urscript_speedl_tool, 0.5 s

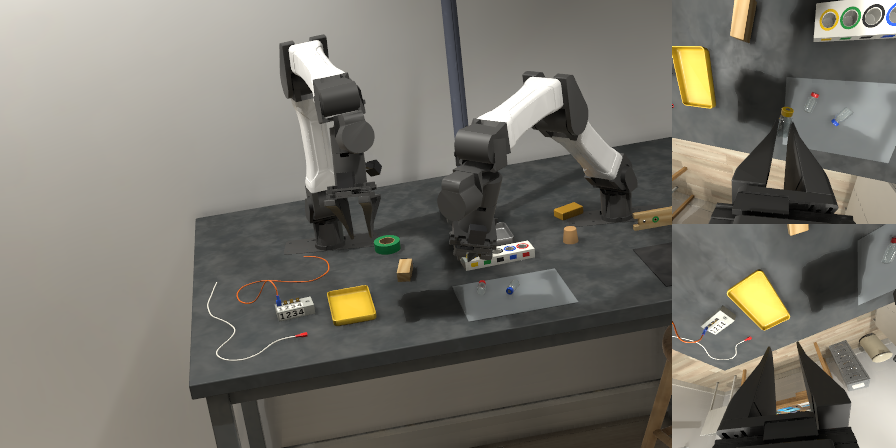R -61 775 1719, -3 94 -35, 98 -4 -18, 32. L 118 831 1689, -24 96 15, 97 25 -4, 15. Camera 923, -6 40 91, 99 14 0

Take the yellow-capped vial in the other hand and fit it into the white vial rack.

speedl(in_tool([0.134, 0.117, -0.050, -0.65, -0.65, 0.62]), a=5) # right
rq_move(145) # right
speedl(in_tool([0.064, -0.152, 0.019, 0.45, 0.61, -0.96]), a=5) # left
rq_move(214) # left
